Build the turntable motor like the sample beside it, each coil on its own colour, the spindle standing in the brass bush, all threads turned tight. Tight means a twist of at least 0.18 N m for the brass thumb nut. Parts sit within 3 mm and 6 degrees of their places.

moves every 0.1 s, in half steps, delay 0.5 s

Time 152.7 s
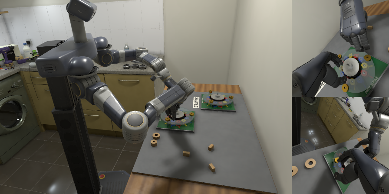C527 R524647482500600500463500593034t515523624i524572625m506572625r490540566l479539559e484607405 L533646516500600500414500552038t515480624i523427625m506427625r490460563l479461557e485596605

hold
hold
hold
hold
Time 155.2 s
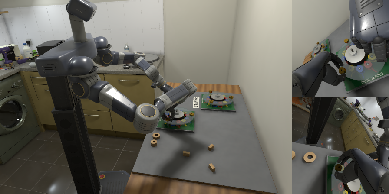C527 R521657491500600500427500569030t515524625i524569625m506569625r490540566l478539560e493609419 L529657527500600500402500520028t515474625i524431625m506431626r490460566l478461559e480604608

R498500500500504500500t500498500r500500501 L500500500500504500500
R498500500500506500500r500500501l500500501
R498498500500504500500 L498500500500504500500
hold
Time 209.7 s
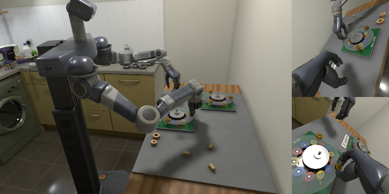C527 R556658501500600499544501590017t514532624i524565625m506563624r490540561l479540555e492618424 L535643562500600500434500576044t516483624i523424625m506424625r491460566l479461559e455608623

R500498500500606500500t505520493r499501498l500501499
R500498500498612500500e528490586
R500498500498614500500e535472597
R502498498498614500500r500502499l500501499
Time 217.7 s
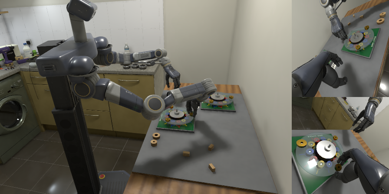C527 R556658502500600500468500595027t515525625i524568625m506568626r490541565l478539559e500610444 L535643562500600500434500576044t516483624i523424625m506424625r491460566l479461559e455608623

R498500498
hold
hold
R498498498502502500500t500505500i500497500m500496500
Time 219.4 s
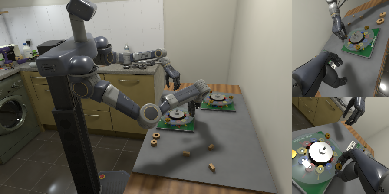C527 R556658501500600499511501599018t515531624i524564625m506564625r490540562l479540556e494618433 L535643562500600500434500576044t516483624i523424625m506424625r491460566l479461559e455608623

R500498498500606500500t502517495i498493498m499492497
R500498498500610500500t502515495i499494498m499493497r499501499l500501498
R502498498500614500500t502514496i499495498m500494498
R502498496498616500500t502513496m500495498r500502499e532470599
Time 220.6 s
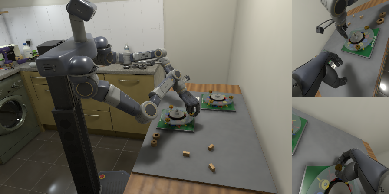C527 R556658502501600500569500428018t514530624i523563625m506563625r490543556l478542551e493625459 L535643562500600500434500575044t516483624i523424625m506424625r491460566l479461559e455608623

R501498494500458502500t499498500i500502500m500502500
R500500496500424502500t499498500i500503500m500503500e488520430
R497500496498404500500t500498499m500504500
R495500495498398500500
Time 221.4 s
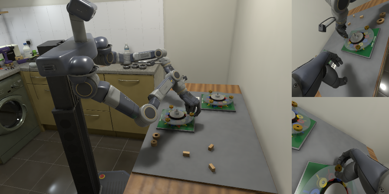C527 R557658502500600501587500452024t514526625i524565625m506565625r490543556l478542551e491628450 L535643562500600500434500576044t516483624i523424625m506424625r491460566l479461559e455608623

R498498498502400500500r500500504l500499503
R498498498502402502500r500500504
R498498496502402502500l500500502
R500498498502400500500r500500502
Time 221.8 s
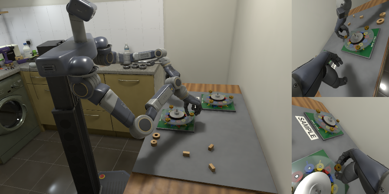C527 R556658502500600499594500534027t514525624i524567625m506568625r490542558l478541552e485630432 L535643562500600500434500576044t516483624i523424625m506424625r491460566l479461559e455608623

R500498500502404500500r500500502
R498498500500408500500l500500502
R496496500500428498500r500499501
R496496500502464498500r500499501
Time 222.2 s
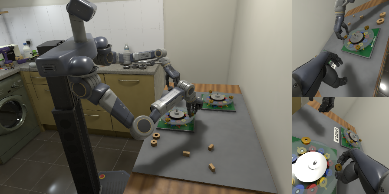C527 R556658501500600499545501589028t514525624i524568625m506568625r490541563l478540556e490624430 L535643562500600500434500575044t516483624i523424625m506424625r491460566l479461559e455608623

Rl501500501
hold
hold
hold
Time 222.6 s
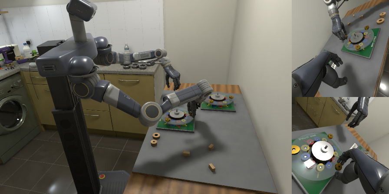C527 R557658501500600500476500597028t514525624i524568625m506568625r490541565l478540559e499612443 L535643562500600500434500576044t516483624i523424625m506424625r491460566l479461559e455608623

R498500500500502500500t501502500i500498500m500497500
R496498500500506500500t501503500i500496500m500495500
R496498498500508500500m500495500
R498498498500508500500t500503501i500496500e499498492
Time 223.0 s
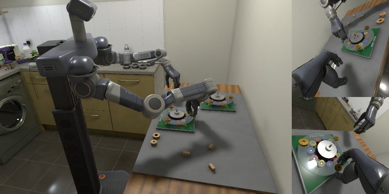C527 R556658501500600501468500595028t514525624i524568625m506568625r490540566l479539560e500611444 L535643562500600500434500576044t516483624i523424625m506424625r491460566l479461559e455608623

R498498498500512500500t500503501m500498500
R498498498498522500500t500503500i500501500m501500500
R498500498498552500500t501507498i499497499m500496498r500500499l500500499
R496500498500582500500t502514495i499493498m500492497r500500497l500500497
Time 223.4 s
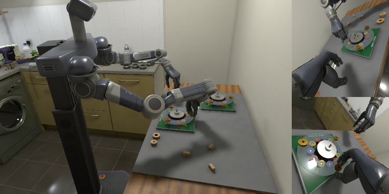C527 R556658502500600500470500595023t515527624i524566625m506565625r490540566l479540560e499612443 L535643562500600500434500576044t516483624i523424625m506424625r491460566l479461559e455608623

R494500497502596498500t503518494i499490497m499490496e449566456
R496498498502598498500t503519494i499489497m499490496r500500497
R496498500500598500500m499490496r500500497l501501498
R496498502500600500500t503519494i498488497m500489496r500500497l501501498
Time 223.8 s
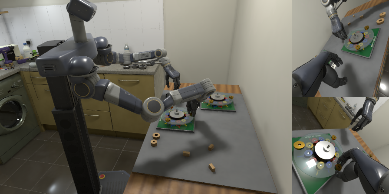C527 R557658502500600499485501599020t515529625i524565625m507564626r490540566l479540560e497616437 L535643562500600500434500576044t516483624i523424625m506424625r491460566l479461559e455608623

R496498502500600500500i498489497r500500497l501501498
R498498502500602500500t504518494i498490497m500490496r500500497l500500498
R498498502500608500500t504514496i498492498m499492497l500500498
R498498500498612500500t504512497i499494498m499494498r500501497l500500498
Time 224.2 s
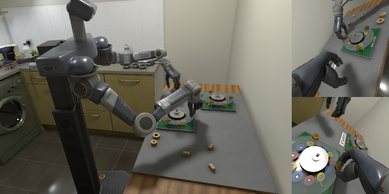C527 R556658501500600500554500584017t514531624i524564625m506562625r490540563l479540557e487628430 L535643562500600500434500576044t516483624i523424625m506424625r491460566l479461559e455608623

R500498500498614500500t503510497i499495498m499495498l500500498
R500498500498614500500t502509497m500496498l500501498e535466597
R500498500498606500500t502509498i499497499m500497499r499501499
R498498500498566500500t503512497i499496499l500501499
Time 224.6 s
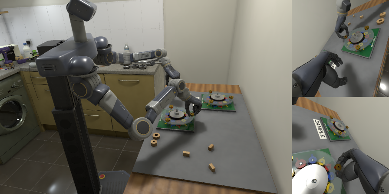C527 R556658501499600500597500523017t514530624i524563625m507561625r490540559l479541554e486632438 L535643562500600500434500576044t516483624i523424625m506424625r491460566l479461559e455608623

R498496500498524500500t504517496i499494499m500495498r499502499
Rm500494497
Rt504515496
Rt503510497i500495498m500495498
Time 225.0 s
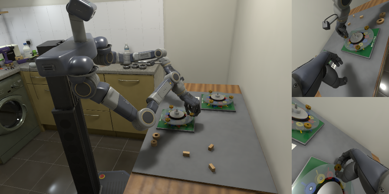C527 R556658501500600501587501450018t514529624i523562625m506561625r491541557l479541552e490629452 L535643562500600500434500576044t516483624i523424625m506424625r491460566l479461559e455608623

R500498500498496500500t501504499i500499499m500499499
R500498500498484500500t500499500i500501500m500501500r500499500
R500498498500450502500t500498500i499503500m500502500
R498498498500416502500t500497500i500504500m500503500e485524426
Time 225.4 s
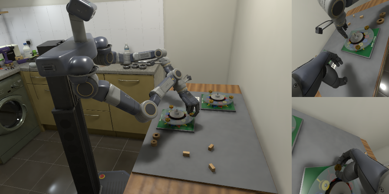C527 R556658501500600500568500427017t514529624i523562625m506561625r490543556l478542551e492626460 L535643562500600500434500576044t516483624i523424625m506424625r491460566l479461559e455608623

R496500498500402500500t500497500i500504500m500504500
R496500498500400500500
R496498498500400500500t501500500m500504500r500499502l500499502e478510431
R498498498500400500500i500501500r500499506l500499503
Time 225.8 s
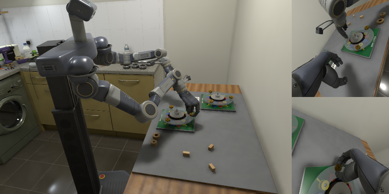C527 R556658502501600500572499430019t513528624i524563625m506562625r490543556l478542551e492626458 L535643562500600500434500576044t516483624i523424625m506424625r491460566l479461559e455608623

R498500498500400500500l501497504
R498500498500400502500t501500500l501498505
R500498498502400502500r500500502l500500503
R500498498502400502500r500500502l500500503
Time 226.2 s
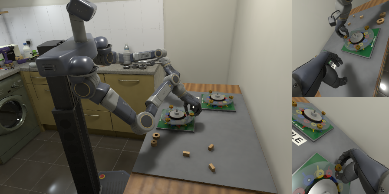C527 R556658502500600500600500502027t513525624i523568625m506566625r490542556l478542551e486632438 L535643562500600500434500576044t516483624i523424625m506424625r491460566l479461559e455608623

R498498498502400500500r500500502
R498498500500402500500r500500502l501499502
R498498500500406500500r500500502
R498498500500410500500
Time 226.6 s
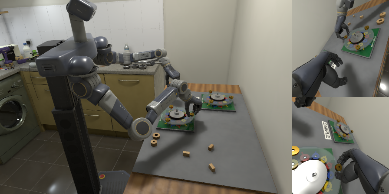C527 R556658502500600499571501571028t515525624i523568625m506569625r490541562l479539556e486629430 L535643562500600500434500575044t516483624i523424625m506424625r491460566l479461559e455608623

R498498500502438500500
R496496500502474500500r500500501
hold
hold
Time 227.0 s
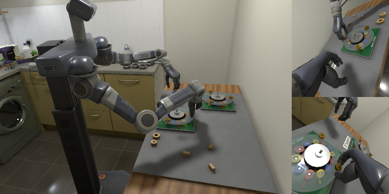C527 R556658501500600499504501600028t515525624i523568625m506569625r490541564l479539559e496618438 L535643562500600500434500576044t516483624i523424625m506424625r491460566l479461559e455608623

hold
hold
R498500498500504500500t500505500i500496500m500495500
R498500498500506500500
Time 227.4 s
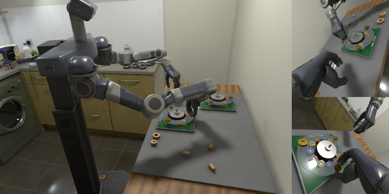C527 R556658502500600500467500594028t515525624i523568625m506569625r490541566l479539559e500611445 L535643562500600500434500576044t516483624i523424625m506424625r491460566l479461559e455608623

R496498498500506500500i500495500m500495500
R496498498500508500500i500499500m500500499
R498500498500512500500t501509497i500496498m500497498r500500498l500501499
R498498498500522498500t502518494i499492497m500493497r500500497l501500498e493512477
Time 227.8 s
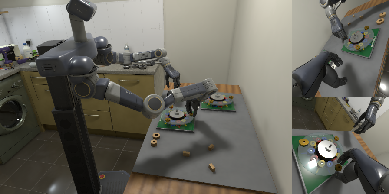C527 R556658502500600500468500595028t515525624i523568625m506569625r490541566l479539559e500612445 L535643562500600500434500576044t516483624i523424625m506424625r491460566l479461559e455608623

R496498498500550498500t503521493i499490497m500491497l501500497
R496498500500578500500t503519493i498490497r500500497l501500497
R496498500500592500500t503516495r500500497e452566464
R496498500500598500500t503514496i498492498m499494498l500500498
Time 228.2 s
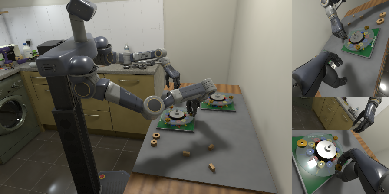C527 R556658502500600500472500596021t515529625i524565626m506564625r490541566l479539559e499613444 L535643562500600500434500576044t516483624i523424625m506424625r491460566l479461559e455608623

R498498500500600500500t504517494i499490497m499493497r500500497l500500498
R498498500500600500500t504520493i499489497m499492497l500501498
R498498500500600498500m500492497r500501497l500501498
R498498500500602498500i498489497l500501498
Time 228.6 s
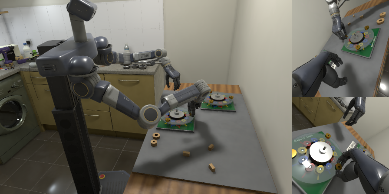C527 R556658501500600499517501598017t514532623i524564625m506563624r490540562l479539556e491624433 L535643562500600500434500576044t516483624i523424625m506424625r491460566l479461559e455608623

R500498500500606500500r500501498
R500498500500612500500
R500498500498614500500t504519493i498490497m500494497r500501498l500501499e530478582
R502498500498614500500t504518494i498491497m500494498
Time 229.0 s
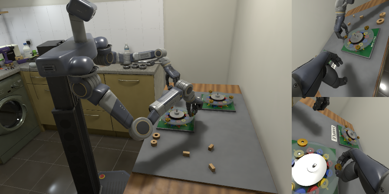C527 R556658501500600499574501567016t514532624i524564625m506562624r490540559l479539554e485631432 L535643562500600500434500576044t516483624i523424625m506424625r491460566l479461559e455608623

R502498498498610500500t504517494i498492497m500495498r499501499
R500498498498572500500t505518495i498493498r499501499l500501500
R498498498498528500500
Rt506519494
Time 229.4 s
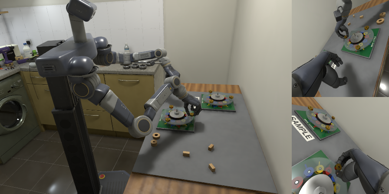C527 R556658501500600501598500482016t514531624i524563625m506561624r490541557l479540552e487632447 L535643562500600500434500576044t516483624i523424625m506424625r491460566l479461559e455608623

hold
Rt505514496i499494498m500496499
R500498498500496502500t501505499i500498500m500499500
R500498498500486502500t499499500i500501500m500501500
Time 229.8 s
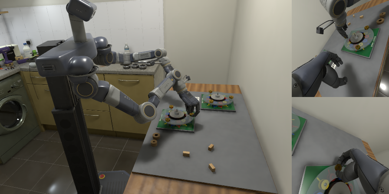C527 R556658502501600500569499427017t513530624i523563625m506561624r490543556l478542551e491627461 L535643562500600500434500576044t516483624i523424625m506424625r491460566l479461559e455608623

R500498498500454502500t500498500i500502500m500502500e495512457
R500500498500420502500t500497500i500503500m500503500
R498500496500404502500m500503500
R497500496500400500500e475522420
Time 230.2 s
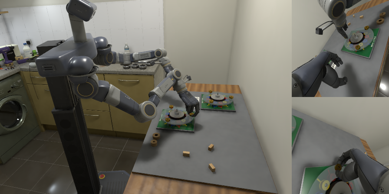C527 R556658502501600500568499427017t514530624i523564625m506562624r490543556l478542551e491627461 L535643562500600500434500576044t516483624i523424625m506424625r491460566l479461559e455608623

R496500498500398500500
R496500498500398502500r500500501
R496500498500400502500m500501500r500499502l500500503
R498498498502400500500t501499500i500501500r500498506l501498505
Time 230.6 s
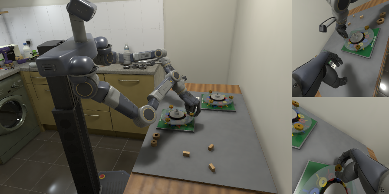C527 R557658502500600500593500462024t514526624i523566625m506564625r490543556l478542551e488632448 L535643562500600500434500576044t516483624i523424625m506424625r491460566l479461559e455608623

R498498498502398500500m500502501r500499504l501498506
R500498498500398502500r501497504l501499503
R500498498500400502500r501498503l500500502
R498498500502400502500r500499503l500500502
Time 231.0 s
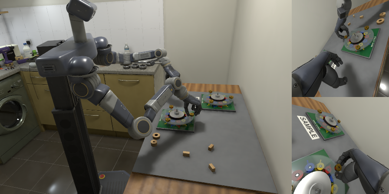C527 R556658501500600499593501537026t514526624i524567625m506566625r490543556l478542551e484633435 L535643562500600500434500576044t516483624i523424625m506424625r491460566l479461559e455608623

R498498500502404500500r500500502
R498498500502410500500r500500502
R496496500502436500500r500501502
R496496500500472500500l501499501
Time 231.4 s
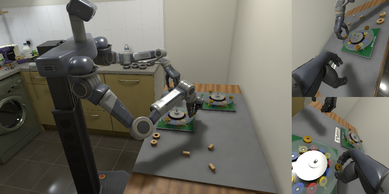C527 R556658501500600498541502591028t515525624i524568625m506568625r490540562l478540557e490626433 L535643562500600500434500575044t516483624i523424625m506424625r491460566l479461559e455608623

hold
R497500496500500498500
hold
R498500498500500500500
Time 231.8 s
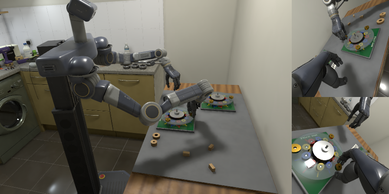C527 R556658502500600500474500597028t515525624i524568625m506568626r490539565l478540558e499613445 L535643562500600500434500576044t516483624i523424625m506424625r491460566l479461559e455608623

hold
hold
Rt500501500i500499500m500499500
R496498498500504500500t500505500i500495500m500495500
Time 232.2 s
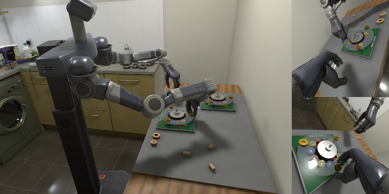C527 R556658502500600500468500595028t515525624i524568625m506568626r490540566l479539559e499613445 L535643562500600500434500576044t516483624i523424625m506424625r491460566l479461559e455608623

R496498498500506500500
R498498498500506500500t500505500i500496500m500496500
R498498498502508500500t501504499i500498499m500498499
R498498498502512500500t501513496i499494498m500494497r500500497l500500498e496504485
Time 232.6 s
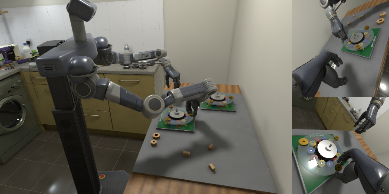C527 R556658502500600500467500595028t515525624i524568625m506568626r490540566l479539559e500612446 L535643562500600500434500576044t516483624i523424625m506424625r491460566l479461559e455608623

R496498498500522500500t502520493i498490497m500490495
R496500498500550500500t502520493r500500497l501500497
R498498498500578498500i498490497r500500497
R496498500500594498500r500500497l501500498e448568464
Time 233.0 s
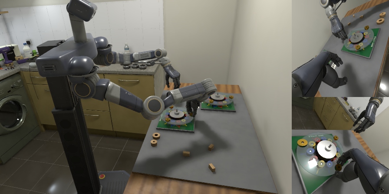C527 R556658502500600500471500596020t515529625i524564626m506564626r490540566l479539559e499614444 L535643562500600500434500576044t516483624i523424625m506424625r491460566l479461559e455608623

R498498500500600500500r500500497l500500498
R498498500500604500500r500500497l500500498
R498498500500604500500
R498498500500604500500t503517494m500492497r500501497l500501498
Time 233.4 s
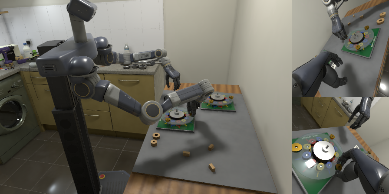C527 R556658501500600500500500600017t515531624i524563625m506563625r490540563l479539557e493621436 L535643562500600500434500576044t516483624i523424625m506424625r491460566l479461559e455608623

R500498500500606500500
R500498500500608500500
R500498498500612500500i499492497r499501499l500501499
R500498498498614500500
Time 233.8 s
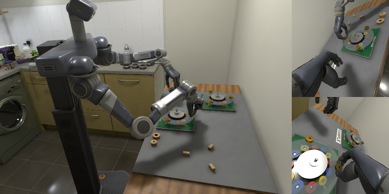C527 R556658501500600499569501572017t514531624i524563625m506563625r491540559l479539554e484633433 L535643562500600500434500575044t516483624i523424625m506424625r491460566l479461559e455608623

R500498496498616500500
R498496496498606500500t507519494r500501499l500501499e532454588
R497496496498562500500
R498496498498520500500t511519494i498492498r500502499
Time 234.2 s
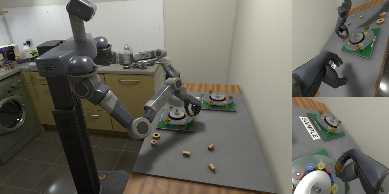C527 R556658502499600501600501500017t513531624i524562625m506563625r491541557l479540552e485635445 L535643562500600500434500576044t516483624i523424625m506424625r491460566l479461559e455608623

hold
R500496498500502502500t513518494m499493497
Rt513517495i498493498
Rt514516495i498494498m499494498
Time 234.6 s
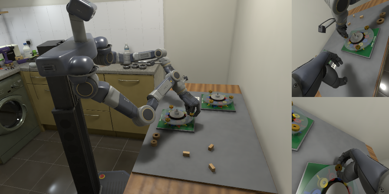C527 R556658502501600500571500430016t509531623i524562624m507562624r490542556l478542551e490628461 L535643562500600500434500576044t516483624i523424625m506424625r491460566l479461559e455608623

Rt510511498i499496499m500496499
R500496498500498502500t502503500i500499500m500499500
R500498498500496502500t499499500i500501500m500501500
R500498500500492502500t499499500i500502500m500503500
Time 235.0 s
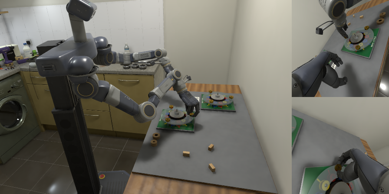C527 R556658502501600500568499427015t509531623i524561625m506562624r490543556l478542551e490628461 L535643562500600500434500576044t516483624i523424625m506424625r491460566l479461559e455608623

R498498500500484502500t500498500i500503500m500504500
R496500498500458500500t501498500i500503500
R497500496500432500500t501498499
R497498496500422500500t502499500i500502500m500501500r500499502l500499501
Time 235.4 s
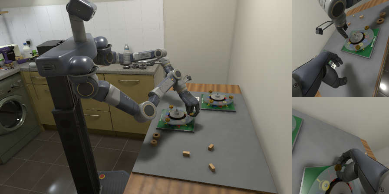C527 R556658501501600500569500428018t510529624i524562625m506562625r490543556l478542551e490628461 L535643562500600500434500576044t516483624i523424625m506424625r491460566l479461559e455608623

R496498498500420500500t503499500i500502500m500502500r500497503l501498505e481518437
R498500498500420500500t504499501r500498506l500499503
R498500498500428500500r500499504l501498504
R498498500502458500500t503499500i500501500l501498503
